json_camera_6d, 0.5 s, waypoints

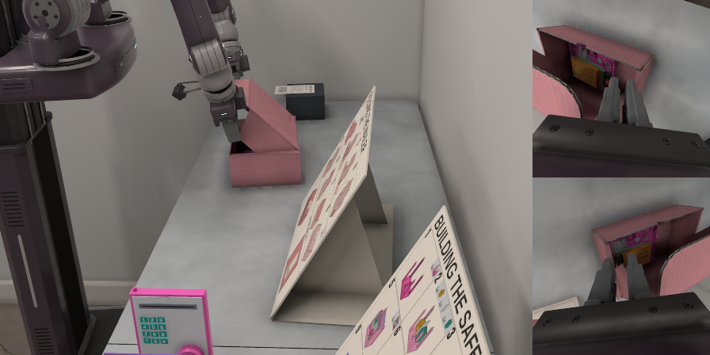R -72 -102 1489, 18 61 77, -8 -77 63, 20. L -71 -190 1708, 20 98 -4, 5 3 100, 11. Base. Camera 666, -5 -91 -42
{"right": {"position": [-0.072, -0.102, 1.489], "rotation": [-0.980, 0.175, 0.095, -0.077, -0.775, 0.628], "gripper": 0.020}, "left": {"position": [-0.071, -0.190, 1.708], "rotation": [-0.979, 0.199, 0.044, 0.052, 0.034, 0.998], "gripper": 0.011}, "base": [0.000, 0.000, 0.000]}

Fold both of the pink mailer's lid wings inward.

{"right": {"position": [-0.068, -0.157, 1.444], "rotation": [-0.812, 0.483, -0.328, -0.556, -0.466, 0.688], "gripper": 0.049}, "left": {"position": [-0.070, -0.190, 1.707], "rotation": [-0.980, 0.196, 0.046, 0.053, 0.033, 0.998], "gripper": 0.010}, "base": [0.000, 0.000, 0.000]}
